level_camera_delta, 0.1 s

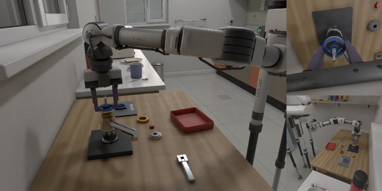R -132 269 637, 0 100 0, 96 0 27, 51. Base. Camera 413, -2 35 94, 100 5 0

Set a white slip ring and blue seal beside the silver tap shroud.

R500465500500500500490 B500500500
